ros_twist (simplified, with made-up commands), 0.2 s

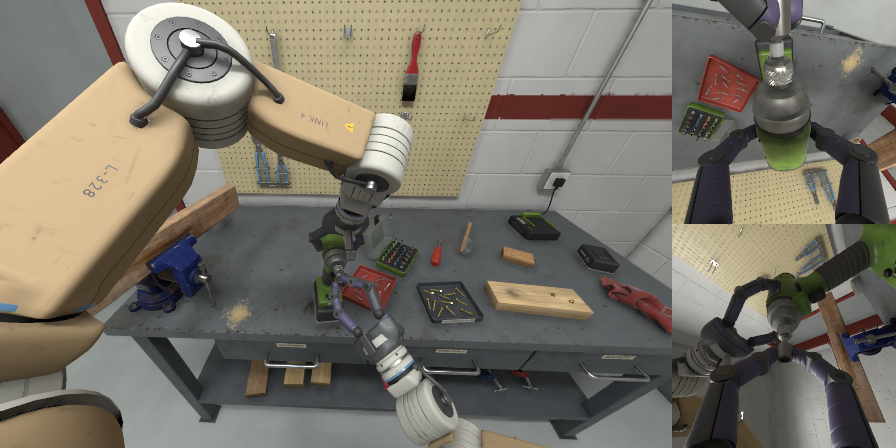R 392 179 270, 47 83 31, -36 49 -79, 10, tips 0 -13 145, 0 14 146. L 478 241 277, 25 37 -89, -57 80 17, 51, tips 0 34 146, 0 -34 147. Camera 100 42 627, 74 38 -55, 45 -89 0

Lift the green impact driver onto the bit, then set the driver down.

right_twist: {linear: {x: -0.032, y: -0.025, z: 0.001}, angular: {x: 0.00, y: 0.00, z: 0.00}}
right_gripper: {position: 0.000}
right_thumb: {thumb_x: 0.000, thumb_y: 0.000, thumb_z: 0.000}
right_index: {index_x: 0.000, index_y: 0.000, index_z: 0.000}
left_twist: {linear: {x: 0.000, y: 0.000, z: 0.000}, angular: {x: 0.00, y: 0.00, z: 0.00}}
left_gripper: {position: 0.036}
left_thumb: {thumb_x: 0.000, thumb_y: 0.000, thumb_z: 0.000}
left_index: {index_x: 0.000, index_y: 0.000, index_z: 0.000}
